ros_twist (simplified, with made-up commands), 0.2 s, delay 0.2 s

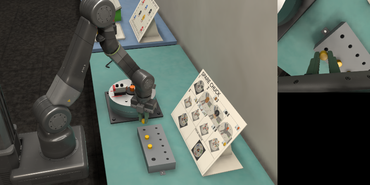R 452 96 101, 0 0 -100, 79 -61 0, 18. Base. Camera 195 -969 1051, 17 79 -59, 98 -22 0

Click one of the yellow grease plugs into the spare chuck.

twist: {linear: {x: -0.037, y: 0.257, z: 0.083}, angular: {x: 0.00, y: 0.00, z: 0.00}}
gripper: {position: 0.000}
cmd_vel: {linear: {x: 0.000, y: 0.000}, angular: {z: 0.00}}
